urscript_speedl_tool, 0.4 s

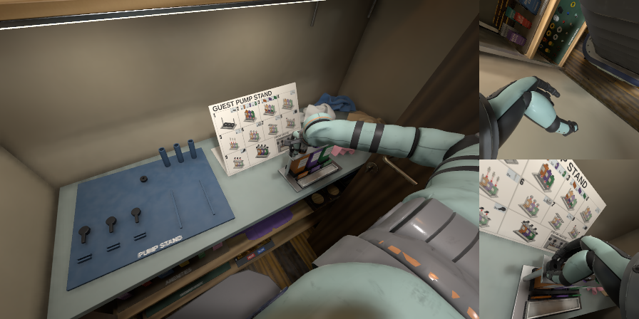R 209 501 503, -1 100 -1, 3 1 100, 19, tips 13 23 104, 20 55 105, 5 55 105. L -288 869 -236, 5 85 -53, 41 -50 -76, 39, tips 13 -4 104, 12 -75 105, 6 -36 62. Base. Head -31 46. Camera 1481, 1 74 67, 100 -2 0

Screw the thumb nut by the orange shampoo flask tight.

speedl(in_tool([0.000, 0.000, 0.000, -0.01, -0.01, 0.84]), a=5) # right
rq_move(242) # right
set_thumb([0.000, 0.000, 0.000]) # right
set_index([0.000, 0.000, 0.000]) # right
set_middle([0.000, 0.000, 0.000]) # right
speedl(in_tool([0.000, 0.000, 0.000, 0.00, 0.00, 0.00]), a=5) # left
rq_move(131) # left
set_thumb([0.000, 0.000, 0.000]) # left
set_index([0.000, 0.000, 0.000]) # left
set_middle([0.000, 0.000, 0.000]) # left
set_base([0.000, 0.000, 0.000])
set_head([0.00, 0.00])
